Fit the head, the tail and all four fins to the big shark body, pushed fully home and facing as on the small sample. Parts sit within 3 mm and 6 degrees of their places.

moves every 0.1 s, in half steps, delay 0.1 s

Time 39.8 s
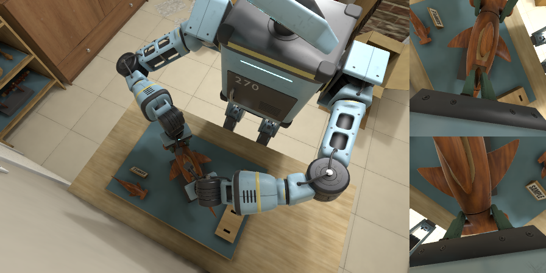C566 R475726339504600496411502455059e430679404 L494715301481590538589500545014e579648284

hold
R503498497
R501500499500500500515 L501498499500500500524
hold
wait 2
R497496503 L501496499
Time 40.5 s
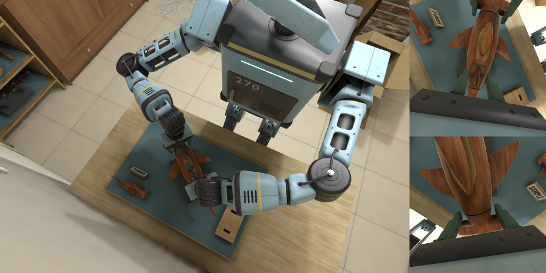C566 R476726338504600496411501455074e430679404 L494715301480590538589501545038e579647284

R497468505 L506466486
R497436505 L516436473
R497426503 L528428465e530456489
R499434501 L536440465
R500444500 L543454467
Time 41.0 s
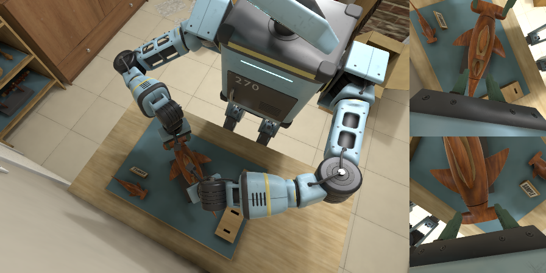C566 R475715339504600496411501455074e429674403 L497704296480590538589501545038e583641282

R499450499e491466487 L546464470
R499462499e491462490 L538474477
R500474500e493470495 L528482483
R500486500 L515492492
hold
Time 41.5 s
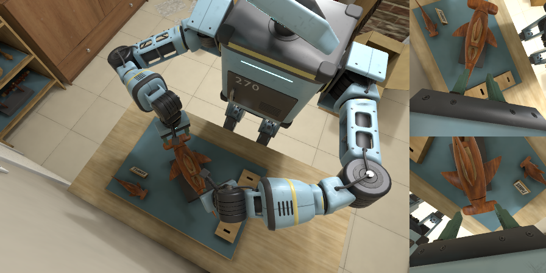C566 R475703339504600496411501455074e427666401 L507695289480590538589501545038e594636279

R500502500
hold
hold
hold
hold
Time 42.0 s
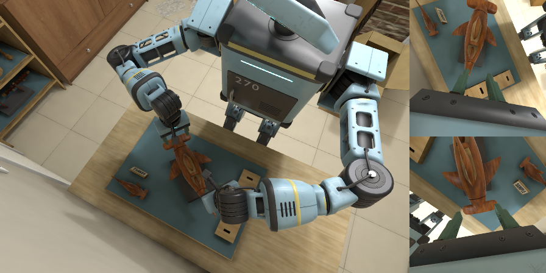C566 R475702339504600496411502455074e427666400 L508694289481590538590501545038e594636279

hold
hold
hold
hold
hold
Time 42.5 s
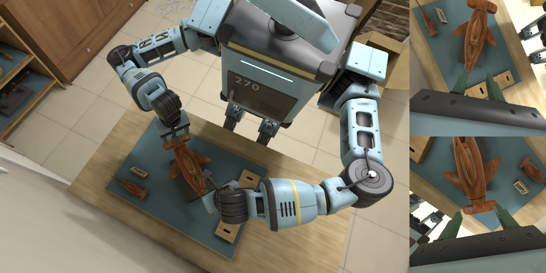C566 R475702339504600496411502455074e427666400 L508694289481590538590501545038e594636279

done
